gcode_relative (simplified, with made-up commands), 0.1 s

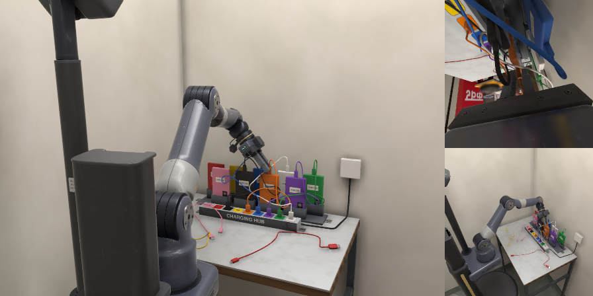R 630 -153 183, -11 -63 -77, 98 -18 1, 15. Base. Camera -804 -391 590, 94 27 -22, 27 -96 -1

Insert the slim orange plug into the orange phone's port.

G91 G1 X0.0 Y0.0 Z0.0 A0.0 B0.0 C0.0 S22.0
